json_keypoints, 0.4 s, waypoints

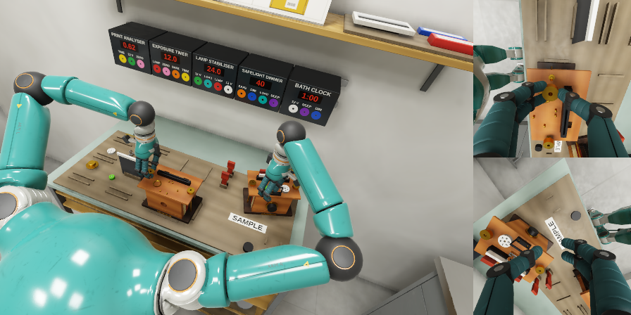R 431 -347 227, 0 -1 -100, -89 47 -1, 29, tips 0 -24 145, 12 22 147, -12 22 146. L 386 68 175, 0 0 -100, 100 -1 0, 15, tips 0 16 144, 12 -16 146, -12 -16 146. Base. Camera -101 -327 823, 72 15 -68, 32 -94 13
{"right": {"points": [430.2, -345.6, 346.6, 452.2, -358.2, 226.8, 409.1, -335.5, 226.4], "thumb": [0.0, -23.5, 145.3], "index": [11.5, 22.5, 146.5], "middle": [-11.5, 22.0, 146.2]}, "left": {"points": [385.9, 68.6, 294.6, 403.6, 68.3, 174.7, 369.0, 68.7, 174.5], "thumb": [0.0, 15.8, 144.4], "index": [11.5, -16.0, 145.9], "middle": [-11.5, -15.7, 146.2]}, "base": [0.0, 0.0, 0.000]}

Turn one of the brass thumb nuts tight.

{"right": {"points": [430.2, -345.4, 346.7, 452.3, -358.1, 226.9, 409.1, -335.4, 226.5], "thumb": [0.0, -23.6, 145.2], "index": [11.5, 21.9, 146.5], "middle": [-11.5, 21.4, 146.1]}, "left": {"points": [387.0, 69.8, 289.5, 396.5, 69.5, 169.4, 376.4, 69.5, 169.5], "thumb": [0.0, 6.3, 140.5], "index": [11.5, -6.7, 142.9], "middle": [-11.5, -6.4, 143.1]}}
